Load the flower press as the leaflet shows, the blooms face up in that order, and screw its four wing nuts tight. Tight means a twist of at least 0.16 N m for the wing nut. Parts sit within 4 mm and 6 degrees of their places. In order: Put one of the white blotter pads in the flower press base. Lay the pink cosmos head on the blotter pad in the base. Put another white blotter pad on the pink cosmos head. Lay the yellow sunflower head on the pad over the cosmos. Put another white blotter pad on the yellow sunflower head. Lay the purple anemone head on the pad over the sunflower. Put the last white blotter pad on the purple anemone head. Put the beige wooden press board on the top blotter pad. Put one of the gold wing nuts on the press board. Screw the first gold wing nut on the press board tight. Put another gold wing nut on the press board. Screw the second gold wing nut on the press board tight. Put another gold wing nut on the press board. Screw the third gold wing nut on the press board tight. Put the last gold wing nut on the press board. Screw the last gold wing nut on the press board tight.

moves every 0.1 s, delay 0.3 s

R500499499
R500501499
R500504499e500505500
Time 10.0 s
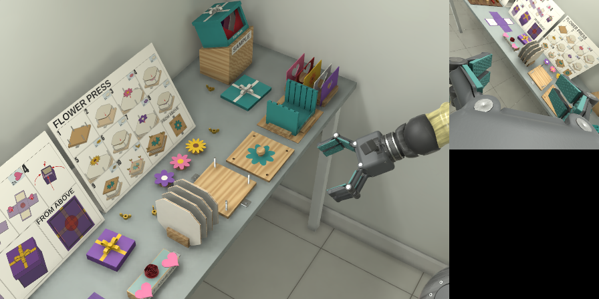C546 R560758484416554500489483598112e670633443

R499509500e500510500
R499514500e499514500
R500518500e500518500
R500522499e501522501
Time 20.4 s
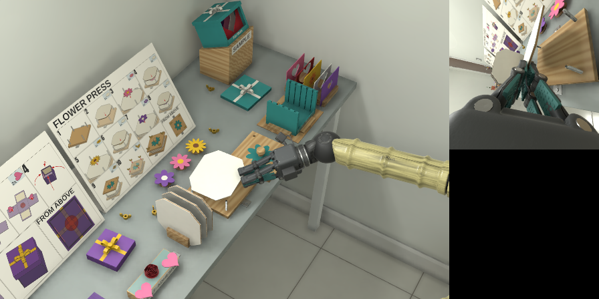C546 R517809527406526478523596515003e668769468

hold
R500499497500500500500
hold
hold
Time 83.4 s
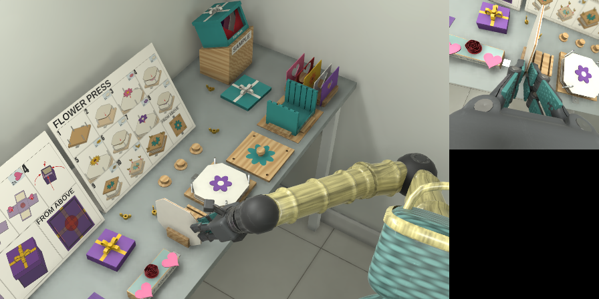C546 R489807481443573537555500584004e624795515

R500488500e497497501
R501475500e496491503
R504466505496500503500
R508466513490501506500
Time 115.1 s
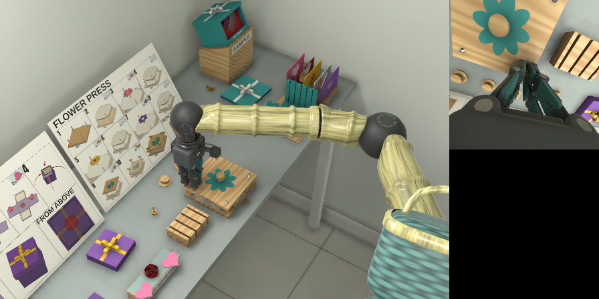C546 R479817530500600500444500417008e598762519

R499500500500551501500
R499500500500552500500
R499500499501552500500
R499500499501551500500
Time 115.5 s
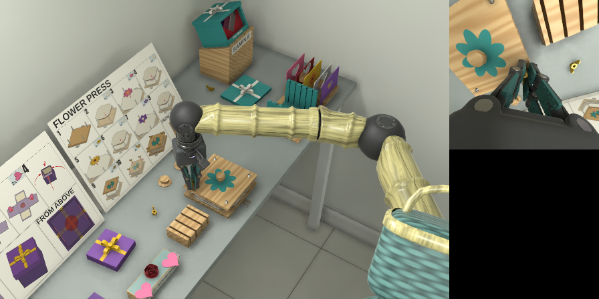C546 R479817530500600500402500479008e598763519

R499500500500551500500
R500500500501552500500
R500500500501551500500
R499500500500551500500
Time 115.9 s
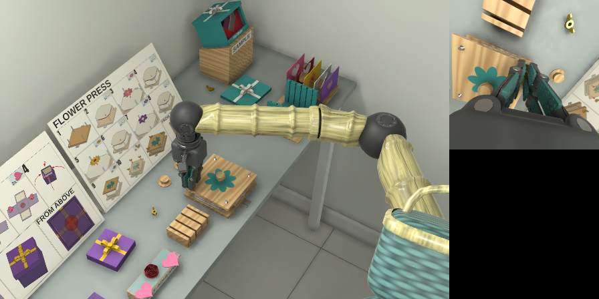C546 R479817530500600500415500553008e598762519

R499500499501552500500
R499500499501552500500
R499500500500551500500
R499500500500551500500
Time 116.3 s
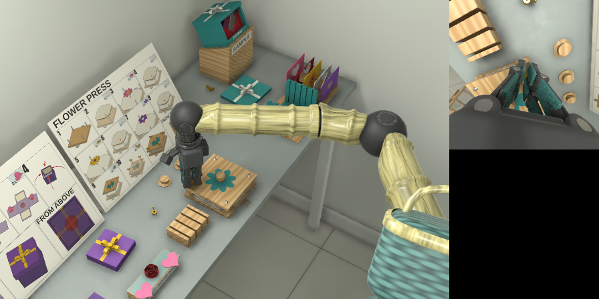C546 R479817530500600500476500597008e598760519

R499500499501551500500
R499500499501551500500
R499500500501551501500
R499500500501552501500
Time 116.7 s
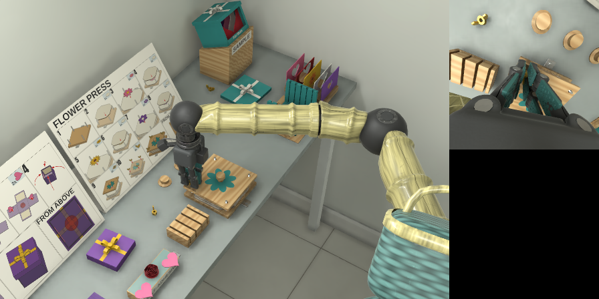C546 R479817530500600500559500581008e598758519

R499500500501552500500
R499500499501551500500
R499501499501551500500
R499501499501551500500
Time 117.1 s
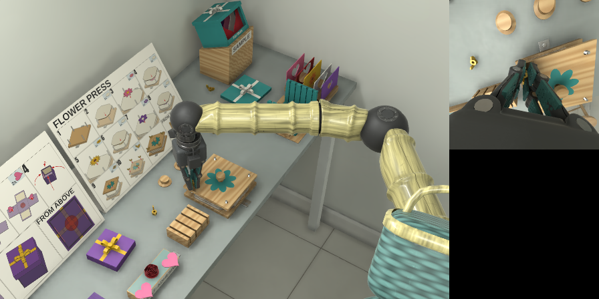C546 R479817530500600500596500526008e598756519

R499501499501552500500
R499501500501552500500
R499501499501551500500
R499501499501545500500
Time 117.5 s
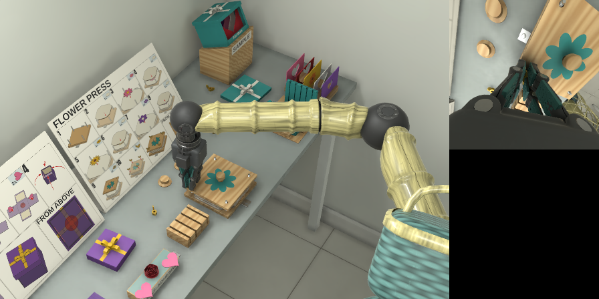C546 R479817530500600500588500452008e598754518

R499501499500526500500
hold
hold
R500500500500500500500
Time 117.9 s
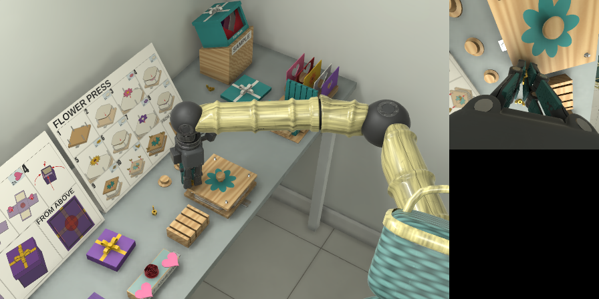C546 R479817530500600500533500406008e598751518

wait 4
R499500499500499500532
hold
R499500499500498500500
R500500500500495500500
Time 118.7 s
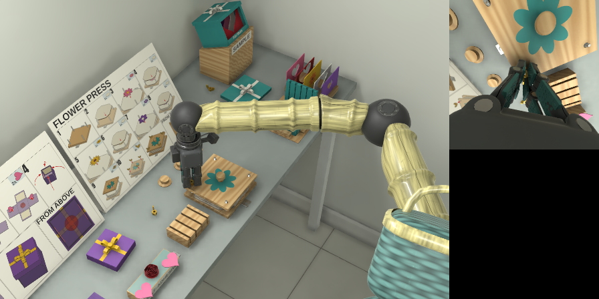C546 R479817530500600500525500403008e598751518

R500500500500478500500
R500500500500459500500
R500500500500450499500e501503500
R500500500500449499500
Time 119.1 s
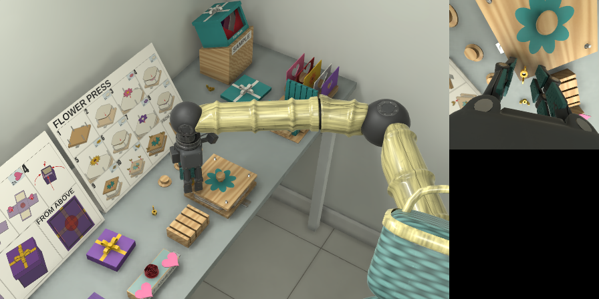C546 R479817530500600500529500404040e598751518

R500500500500449500500
R500500499500449500500e500506501
R500500499500449500500
R500500500500449500500
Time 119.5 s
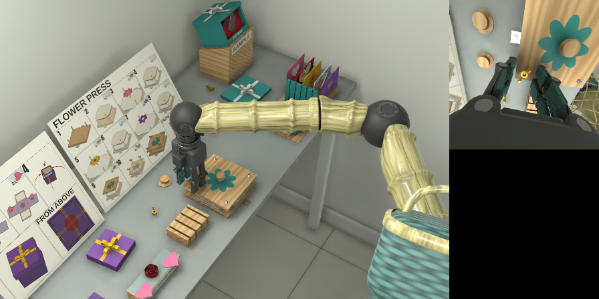C546 R479817530500600500583500444040e598752518

R500500500500449500500
R500499499500449500500e501503500
R499500499500449500500
R500500500500449499500
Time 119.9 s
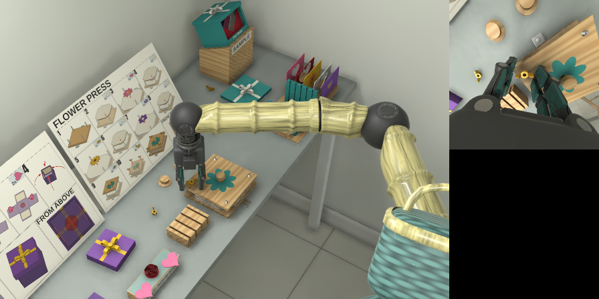C546 R479817530500600500598500517040e598753518

R500499500500449499500e500503500
R500500500500449500500
R500501500499449500500
R500499500500449500500e501502500
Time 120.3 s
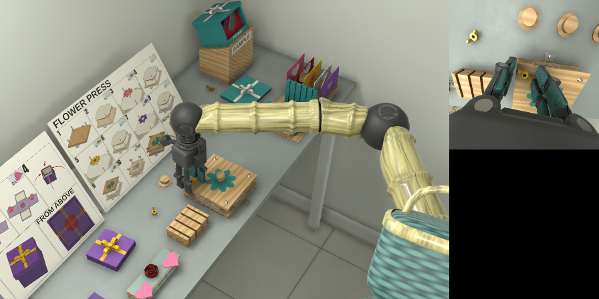C546 R479817530500600500559500581040e598754518

R499499499500449500500
R499499499500449499500
R500499500500449499500e499503501
R500500500500449500500
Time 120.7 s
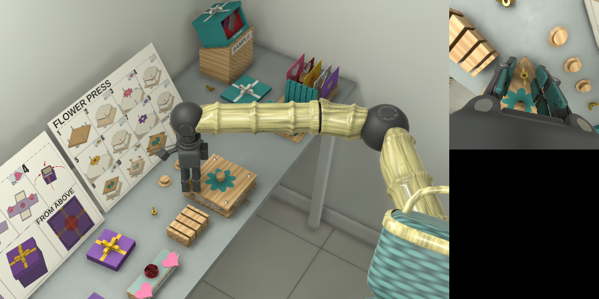C546 R479817530500600500486500599040e598755518

R500501500499449500500
R500502499500449500500e500504500
R499499500500449500500
R500499500500449500500
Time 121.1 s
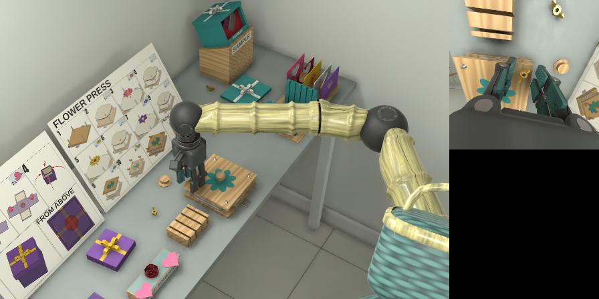C546 R479817530500600500421500562040e598756519

R500498500500449500500e501501500
R500500499500449499500
R500501500500449499500
R499500500500449500500e501502500
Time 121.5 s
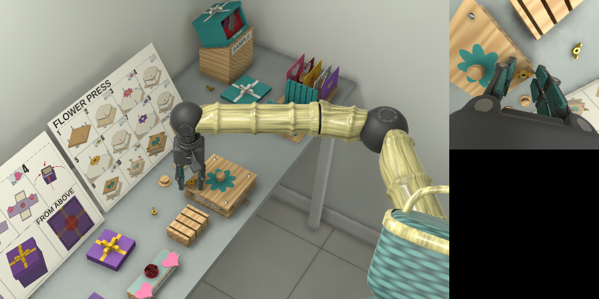C546 R479817530500600500402500480040e599757519

R500500499500449500500
R500500499500454500500
R500499500500472500500
hold
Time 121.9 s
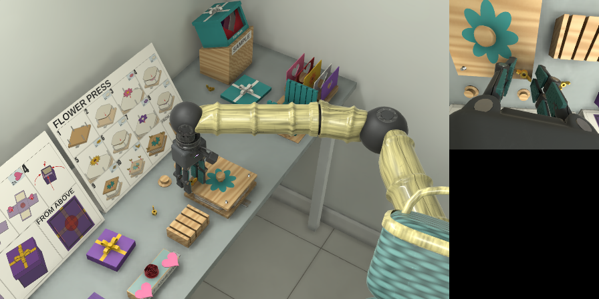C546 R479817530500600500435500424040e598758519

hold
R500500500500500500460
hold
hold
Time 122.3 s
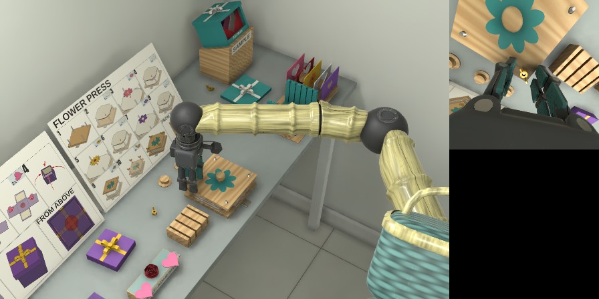C546 R479817530500600500475500403040e599758519

R499500499
R499500499500501500500
R499500499500514500500e500502500
R499500499500534500500
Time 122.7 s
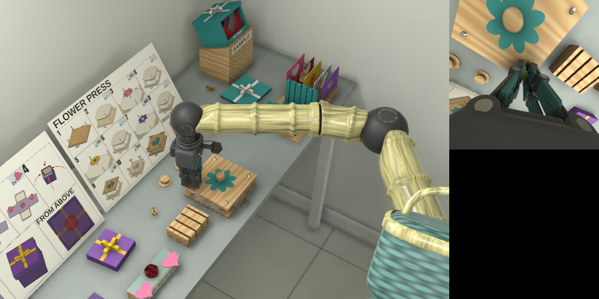C546 R479817530500600500475500403008e599758519

R499500499500547500500e500501500
R499500499500551500500
R499500499500552500500
R499500499500552500500e499501500
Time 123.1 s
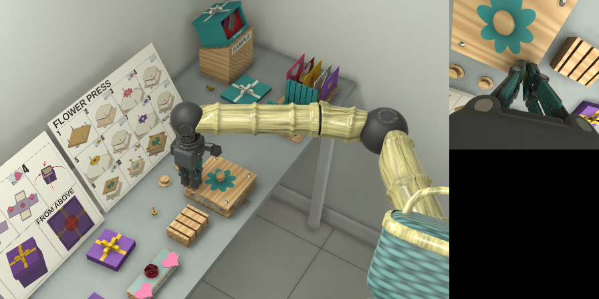C546 R479817530500600500453500412008e598758519

R499500499501552500500
R499500499501552500500
R499500499500551500500
R499500499501551501500e502499500
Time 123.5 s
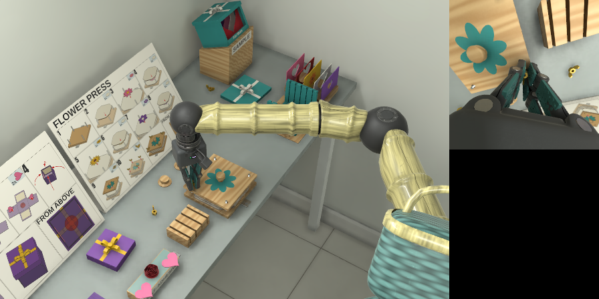C546 R479817530500600500405500470008e598758519

R499500499501552500500
R499500499500552500500
R499500499500551500500e500500500
R499500499501551500500
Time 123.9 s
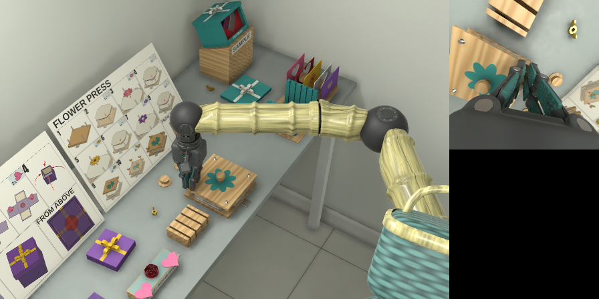C546 R479817530500600500410500545008e598756519

R499500499501552500500
R499500499500552500500e499500500
R499500499500551500500
R499500499501551500500
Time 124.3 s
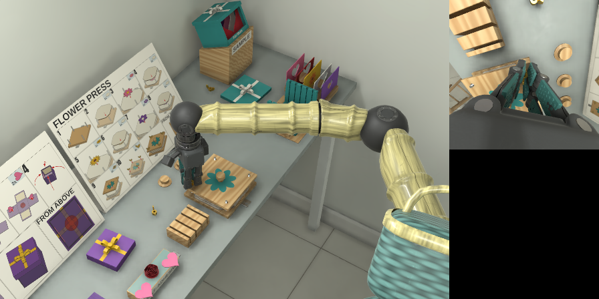C546 R479817530500600500467500594008e598756519

R499500499501551500500
R499500499500551500500e499500500
R499500499500552500500
R499500499501552500500
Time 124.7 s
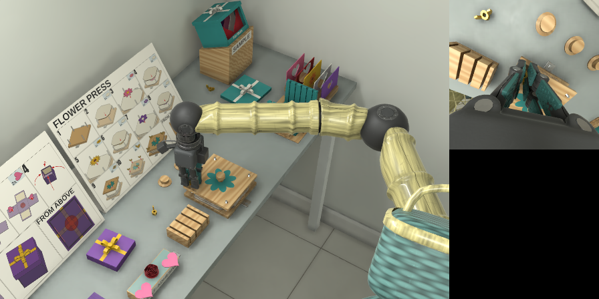C546 R479817530500600500542500591008e598755518

R499500499501551500500
R499500499501551500500e500500500
R499500499501551500500
R499500499501551501500
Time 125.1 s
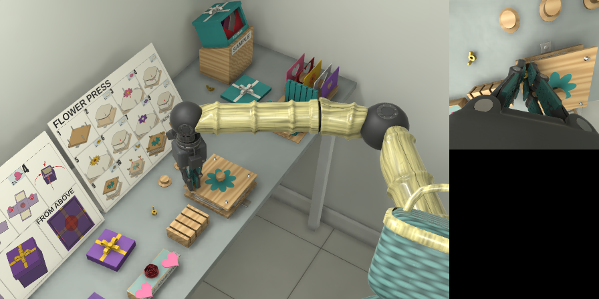C546 R479817530500600500593500536008e598754518

R499500499501551500500
R499500499500552500500
R499500499500552500500e500497499
R499500499501551500500
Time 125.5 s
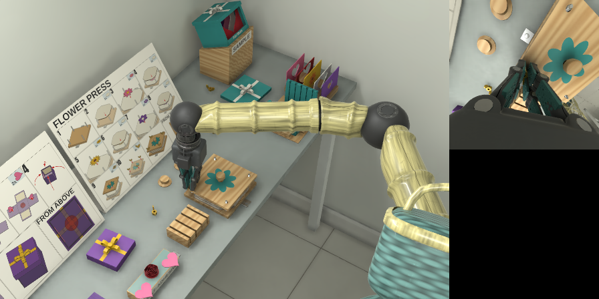C546 R479817530500600500592500461008e598753518

R499500499501536500500
R499500499500515500500
R499500499500503500500
hold
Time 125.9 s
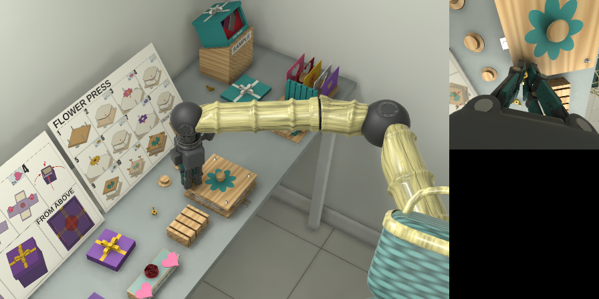C546 R479817530500600500532500405008e598750518

R500500500500500500500
hold
hold
hold
hold
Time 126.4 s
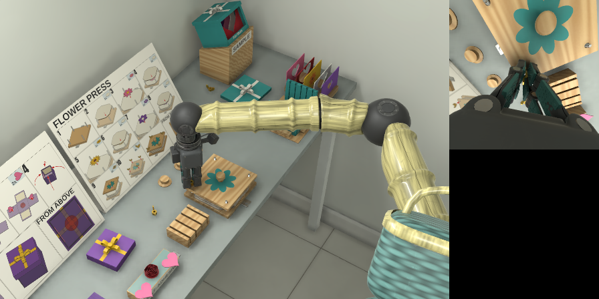C546 R479817530500600500525500403008e598750518

R499500499500499500532
hold
R499500499500499500500
R500500500500495500500
R500500500500478500500
R500500500500459500500
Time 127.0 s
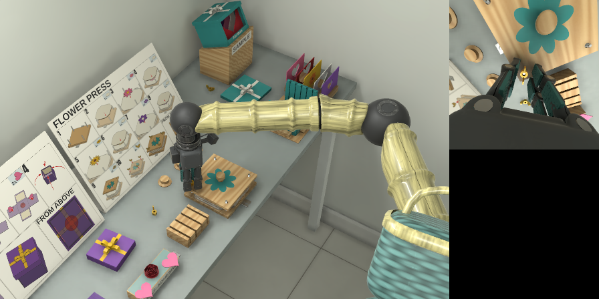C546 R479817530500600500527500404038e598750518

R500500500500450500500e499506501
R500499500500449500500
R500499500500449500500
R500499499500449499500
